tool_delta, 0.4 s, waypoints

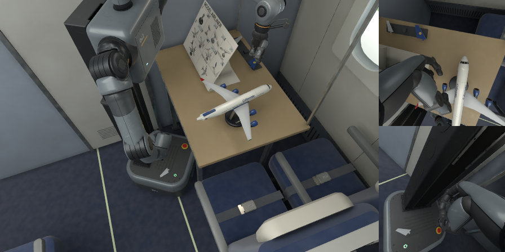R -266 1293 727, -2 100 1, -51 -2 86, 0, tips 17 39 107, 24 50 109, 6 44 69, -13 41 61. L 247 820 862, -27 67 -69, -17 -74 -65, 27, tips 17 -16 108, 27 -77 109, 6 -44 74, -13 -40 66. Base. Camera 1939, -5 84 55, 100 6 0

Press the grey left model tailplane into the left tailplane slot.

Rt500501499i500498499m500500500r500500500 L493368425520514474501t500501500i500499500m500500501r500500501 B500500500
